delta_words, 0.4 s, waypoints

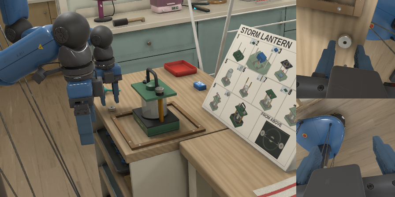R -165 378 721, 1 100 0, 10 0 -99, 94. L -173 498 1143, 0 100 0, -94 0 -33, 36. Base. Camera 539, -3 40 92, 100 8 0

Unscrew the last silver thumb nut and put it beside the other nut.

R right 0 L right 36 up 87 near 112 cw 21 B500500500
